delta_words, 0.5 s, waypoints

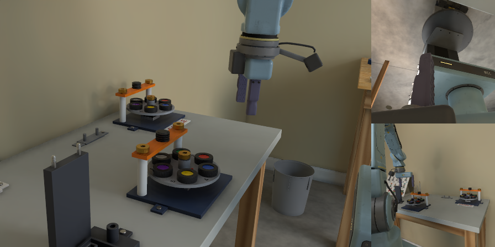R 122 177 629, -1 100 0, -8 0 100, 72. Base. Camera 367, 2 32 95, 100 -5 0

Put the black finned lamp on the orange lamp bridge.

done
